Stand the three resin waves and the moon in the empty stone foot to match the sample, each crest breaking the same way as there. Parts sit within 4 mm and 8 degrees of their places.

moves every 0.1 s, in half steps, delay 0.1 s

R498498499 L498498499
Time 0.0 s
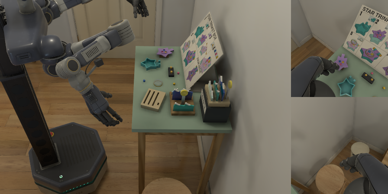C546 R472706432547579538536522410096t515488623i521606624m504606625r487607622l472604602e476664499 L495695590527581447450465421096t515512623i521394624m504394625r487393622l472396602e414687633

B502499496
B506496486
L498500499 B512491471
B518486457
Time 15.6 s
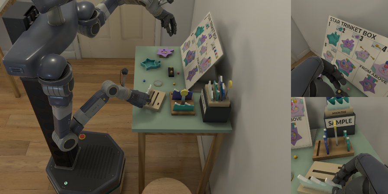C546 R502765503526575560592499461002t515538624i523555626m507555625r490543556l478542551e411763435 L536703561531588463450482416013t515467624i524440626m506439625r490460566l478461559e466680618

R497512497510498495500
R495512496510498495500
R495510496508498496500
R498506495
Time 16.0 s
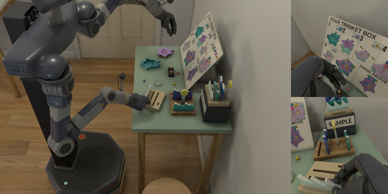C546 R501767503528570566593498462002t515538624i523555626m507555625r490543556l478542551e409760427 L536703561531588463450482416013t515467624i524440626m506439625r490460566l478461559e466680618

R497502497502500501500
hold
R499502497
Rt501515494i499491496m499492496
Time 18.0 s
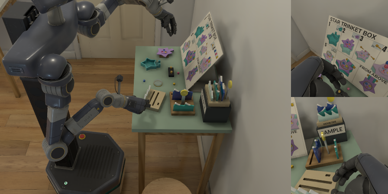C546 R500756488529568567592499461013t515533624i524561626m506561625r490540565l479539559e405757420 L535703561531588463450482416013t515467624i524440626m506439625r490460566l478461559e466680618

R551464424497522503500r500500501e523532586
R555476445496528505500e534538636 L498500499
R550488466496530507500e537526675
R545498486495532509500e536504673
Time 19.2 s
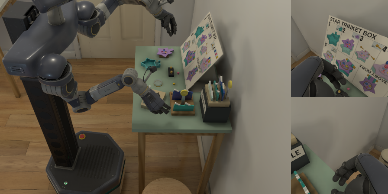C546 R529753479552581528542504409013t515533624i524561626m506561625r490540566l479539560e423753488 L536703561531588463450482416013t515467624i524440626m506439625r490460566l478461559e466680618

R523508531496536507500
R523510533496536507500
R521510537495536509500
R520510534495534509500
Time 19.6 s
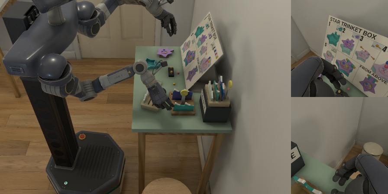C546 R534755486552585511516502401013t515533624i524561626m506561625r490540566l479539560e431743498 L536703561531588463450482416013t515467624i524440626m506439625r490460566l478461559e466680618

R517508531496530507500
R510504520497520503500
hold
R498500499
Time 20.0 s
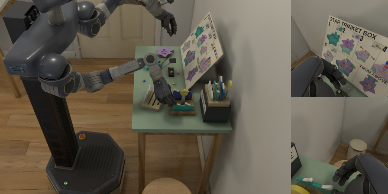C546 R537756490550587500501500400013t515533624i524561626m506561625r490540566l479539560e438737502 L536703561531588463450482416013t515467624i524440626m506439625r490460566l478461559e466680618

hold
R498500499500500500500
R503508499
R507518498
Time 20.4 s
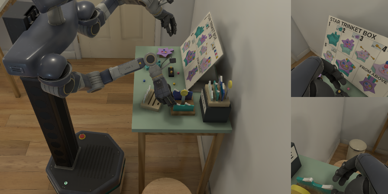C546 R537757490550587500501500400013t515533624i524561626m506561625r490540566l479539560e438737502 L535703561531588463450482416013t515467624i524440626m506439625r490460566l478461559e466680618

R511524499
R513526498
R511522498
R509516499i500497500m500498500e506496502
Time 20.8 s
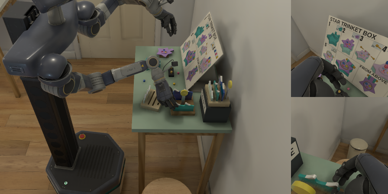C546 R540762490550587500501500400013t515533624i524561626m506561625r490540566l479539560e439738501 L536703561531588463450482416013t515467624i524440626m506439625r490460566l478461559e466680618

R504508499t500503501i500494500m500495500
R501504498i500494500m500495500
Rt500504500i500493499m500495499
Rt500506500i500494500m500495500
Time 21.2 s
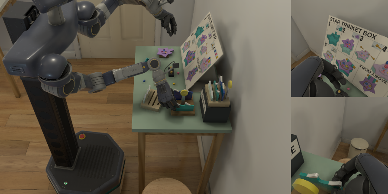C546 R541764490550587500501500400006t515535625i524556626m506557625r490540566l479539560e440737501 L536703561531588463450482416013t515467624i524440626m506439625r490460566l478461559e466680618

R498498499t500501499i499499499m500495500
Rt500504499i499497499m500500499
Rt501513495i498493497m500497497r500500498l500500499
R499488497t502521493i498490497m500494496r500500497l501500497
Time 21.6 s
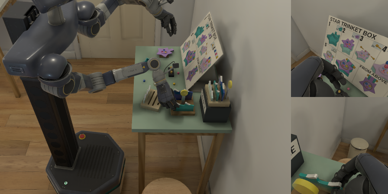C546 R541764490550587500501500400003t515536625i524553626m506555625r490540566l478539559e440737501 L536703561531588463450482416013t515467624i524440626m506439625r490460566l478461559e466680618

R497472497t502524490i497488495m499490495r500500497
R489462494500496500500t502523491r500500497l501501497
R476464490502490501500r500500497
R461468485501480503500r500500497l500500498
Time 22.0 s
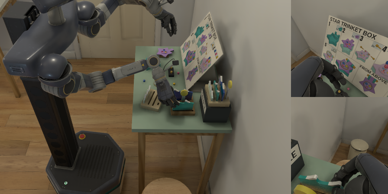C546 R539758490550587503504501400002t515537625i524553626m506554625r490540562l479540556e438737502 L536703561531588463450482416013t515467624i524440626m506439625r490460566l478461559e466680618

R450474481501472504500r500500497l500500498
R446478484502468507500
R451482490502466507500r500501497l500501498e457522490
R455486495502466507500
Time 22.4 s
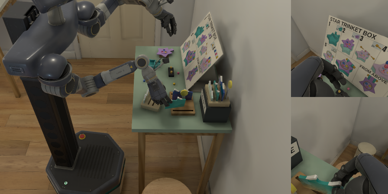C546 R528753487544589515527502404002t515537625i524553626m505554625r490540559l479540553e428743499 L535703561531588463450482416013t515467624i524440626m506439625r490460566l478461559e466680618

R460488501500466506500
R465490505500466506500r499501499l500501498
R468492508502464505500
R471494509502464505500
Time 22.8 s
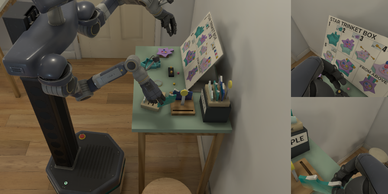C546 R521751488536590524548504412002t515537625i524553626m505554625r490541557l478541552e424746497 L536703561531588463450482416013t515467624i524440626m506439625r490460566l478461559e466680618

R473496512502466507500r500501499
R476498515502466507500
R479500518502466507500
R480502521502466507500
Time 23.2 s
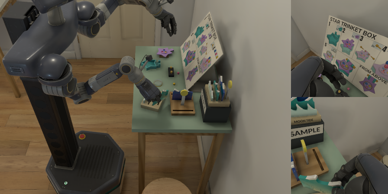C546 R515751493522591534571509430002t515537625i524553626m505554625r490542556l478542551e421749494 L536703561531588463450482416013t515467624i524440626m506439625r490460566l478461559e466680618

R484504522502466507500e500498500
R486506523502466505500e502498501
R487508525504466506500
R490510524502466507500
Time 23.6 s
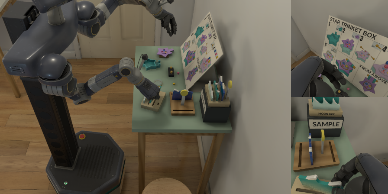C546 R512752498510592539585513448002t515537625i524553626m505554625r490542556l478542551e421749493 L536703561531588463450482416013t515467624i524440626m506439625r490460566l478461559e466680618

R492512523502468507500
R495508515501480503500
R496502505502492501500
hold
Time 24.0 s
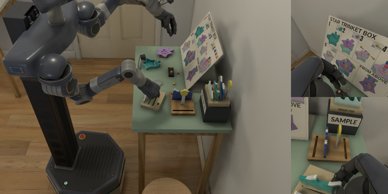C546 R510754502499591541592516465002t515537625i524553626m505554625r490542556l478542551e423749493 L536703561531588463450482416013t515467624i524440626m506439625r490460566l478461559e466680618

hold
hold
R497502497500504500500
R497506497501506503500
R496510499503506503500
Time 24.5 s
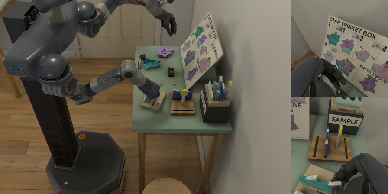C546 R510754502499591541592517465002t515537625i524553626m505554625r490542556l478542551e423749493 L536703561531588463450482416013t515467624i524440626m506439625r490460566l478461559e466680618

R496510499503506503500
R497508497503506503500
R499506497502506501500
R497504501499508497500
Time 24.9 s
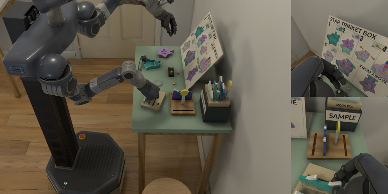C546 R510757502499590543590520461002t515537625i524553626m505554625r490542556l478542551e422750492 L536703561531588463450482416013t515467624i524440626m506439625r490460566l478461559e466680618

R496504501496510492500
R493504502496506486500
R490506503497498484500
R489506502499494483500
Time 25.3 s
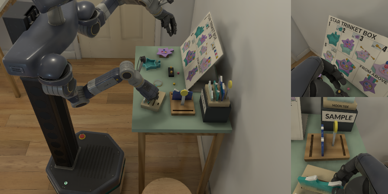C546 R510758503506591541589514456002t515537624i524553626m505555625r490542556l478542551e418752489 L536703561531588463450482416013t515467624i524440626m506439625r490460566l478461559e466680618

R489506501501494484500e478530442
R489508501503494484500e485532432
R492510497506496489500t504522491i496487495r500501500e491526434
R493510496509498492500e496518444
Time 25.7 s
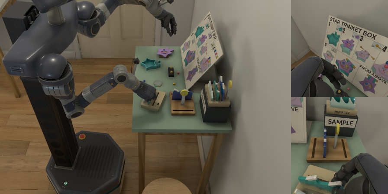C546 R508760503516589542592503460002t515537624i524553626m505554625r490542556l478542551e413760473 L536703561531588463450482416013t515467624i524440626m506439625r490460566l478461559e466680618

R496510494510498495500e496514450
R496510492510498497500e497512453
R496508492510498497500e499510453
R496506494
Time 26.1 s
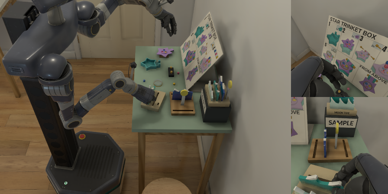C546 R508762502518586548592502461002t515537624i523553626m505554625r490543556l478542551e412762465 L536703561531588463450482416013t515467624i524440626m506439625r490460566l478461559e466680618

R495504496503500499500
hold
hold
R499500497t503518494i498489496m500492497
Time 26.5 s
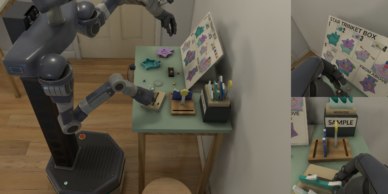C546 R507763502519584550592502462002t515537624i523553626m505555625r490543556l478542551e412763460 L536703561531588463450482416013t515467624i524440626m506439625r490460566l478461559e466680618

R499498497t501507498i499496499m500497499
R501498498t500499500i500501500m500501500e506502496
Rt500498500i499502500m500502500
R499500496t500498500i500504500m500503500
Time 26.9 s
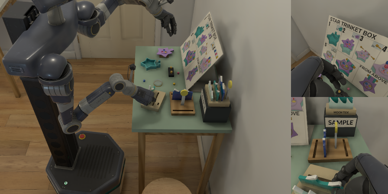C546 R508763502519584550592502462005t515535625i524554626m506556625r490543556l478542551e413763459 L536703561531588463450482416013t515467624i524440626m506439625r490460566l478461559e466680618

Rt500497500i500504500m500504500
Rt500497500i500506500m500504500r500500503l500499501
R498498499t500499500i500504499r500500504l501498505
Rr500499504l500499504
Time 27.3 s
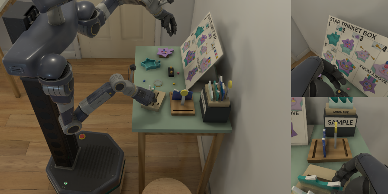C546 R508763501519584550592502462012t515532625i523559626m506559625r490543557l478541551e413763459 L536703561531588463450482416013t515467624i524440626m506439625r490460566l478461559e466680618

Rr500496505l500499503
Rm501500500r500497504l501498503 Le512524496
Rr500498503l501498503 Le525548489
Rr500500502 Le527554488
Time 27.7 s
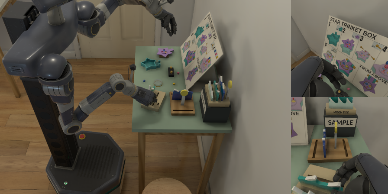C546 R508763502519584550592502462013t515532625i523561625m506561625r490540563l478539556e413763459 L535703561531588463450482416013t515467624i524440626m506439625r490460566l478461559e467682618

Le527554484
R496492494r500501501l500501501 L495506502
R493478485r500501501e507500498 L489518513e482518511
R491466478l500501501e511498499 L481536530e455518527
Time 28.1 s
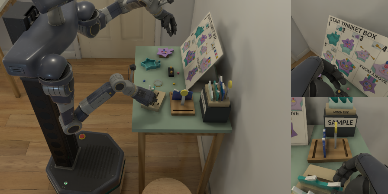C546 R508762501519584550592502462013t515532625i523561625m507561625r490540565l479538558e413763460 L535704561531587463450482416013t515467624i524439626m506439625r490460566l478461559e471693615

R489462471e509498511 L473556543e437540531
R491460459l500500501 L467572552501498498500e423558529
R497460435 L466578556e411566525
R499458415 L466580556500498500500e408566515
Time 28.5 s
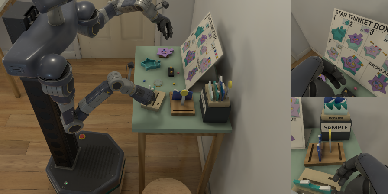C546 R506754495519584550592502462013t515533625i523561625m507561625r490540566l479539559e415763461 L531715570532587463450482415013t515467624i524439626m506439625r490460566l478461559e458701621

R499460404 L465582554500496500500e408564504
R499460403 L466582552e406560496
R499458403 L466584550503496499500e407558487
R499458403 L466586545503494499500e412554479
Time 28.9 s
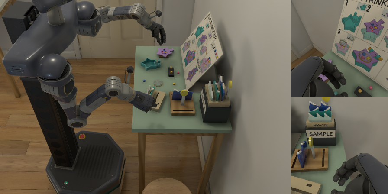C546 R506744473519584550592502462013t515533625i523561625m507561625r490540566l478539560e426760472 L523736584533587464452483414013t515467624i524439626m506439625r490460566l478461559e432718622

R500460401 L466590537503492499500e419552470
R499466417 L473574523503490499500e441540474
R499478447 L484544505503492499500
R500488468 L491522495
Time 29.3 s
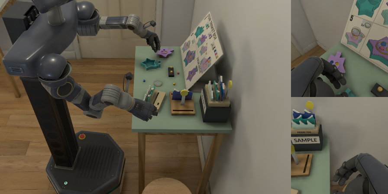C546 R506737456519584551592502462013t515533625i523561625m507561625r490540566l478539560e443754476 L518752591535587467456484412013t515467624i524439626m506439625r490460566l478461559e420726618

R498490476 L494516494502496501500
R497490478 L494516494502494501500
R500490477 L494516494503496499500
R503484472499500497500e517506455 L494516494503496499500
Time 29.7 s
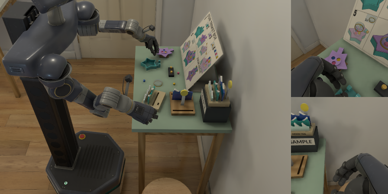C546 R506734450519584550592502462013t515533625i523561625m507561625r490540566l478539560e450751474 L516757590537588469459485410013t515467624i524439626m506439625r490460566l478461559e418729616

R501484473e493532403 L494516494503496499500
R496492475e476540378 L498516476503492499500
R494494475504500501500e477526389 L502518450503488499500
R496492473e485510413 L509518431505486498500
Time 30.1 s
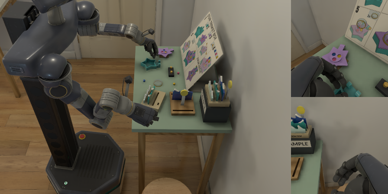C546 R507732445519585549592501462013t515533625i523561625m507561625r490540566l478539560e450756457 L516761588539588472463487408013t515467624i524439626m506439625r490460566l478461559e419732614

R498494482e491502451 L516510415505484498500
R498498493500500500500e498500482 L523500402505482498500
L524492398506482496500
L523488400505486498500e620526433
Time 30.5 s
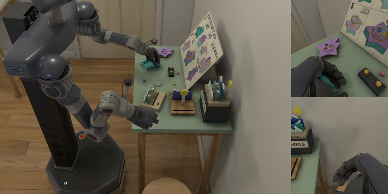C546 R506731441519584550592502462013t515533625i523561625m507561625r490540566l478539560e448757445 L520763568544588481476492403013t515467624i524439626m506439625r490460566l478461559e445743603

L517488425503490499500e590510448
L510490453501494498500
L507492467501496498500
L514486460499500496500e511540432
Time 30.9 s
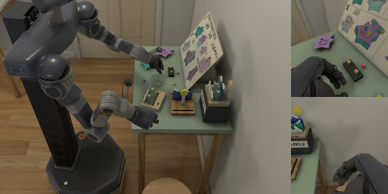C546 R507731441519584550592502462013t515533625i523561625m507561625r490540566l478539560e448757445 L524761555546588486482494402013t515467624i524439626m506439625r490460566l478461559e457744595

L512490464501498496500e469580382
L503498472502496501500e460572381
L503498472502494501500e478542404
L508492463503494499500e495524410
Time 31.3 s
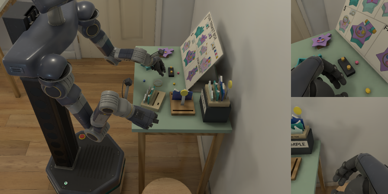C546 R506731441519584550592502462013t515533625i523561625m507561625r490540566l478539560e448757445 L526759547547588488485494401013t515467624i524439626m506439625r490460566l478461559e454757571

L511492455503494497500e499516411
L512492453503494497500e501510416
L512490451501494498500e506502420
L515486444501494498500e509496417
